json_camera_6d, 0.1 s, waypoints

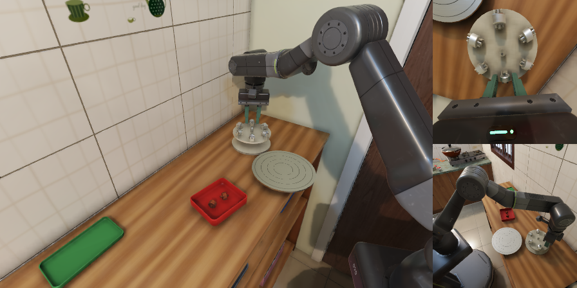R 141 -95 916, 3 83 56, -99 -5 12, 31. Base. Camera 520, -3 -82 -57
{"arm": {"position": [0.141, -0.095, 0.916], "rotation": [-0.129, 0.561, -0.818, -0.991, -0.049, 0.122], "gripper": 0.031}, "base": [0.000, 0.000, 0.000]}

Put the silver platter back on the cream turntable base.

{"arm": {"position": [0.140, -0.105, 0.908], "rotation": [-0.138, 0.566, -0.813, -0.990, -0.058, 0.127], "gripper": 0.031}, "base": [0.000, 0.000, 0.000]}
